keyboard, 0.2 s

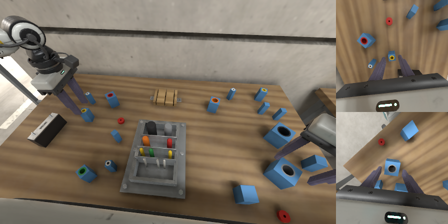R 356 392 117, 0 100 0, -63 0 77, 76. L -335 394 343, 0 100 0, -4 0 -100, 46. Base. Head 5 52. Camera 483, 0 78 62, 100 0 0

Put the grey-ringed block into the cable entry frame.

R> a1 f11
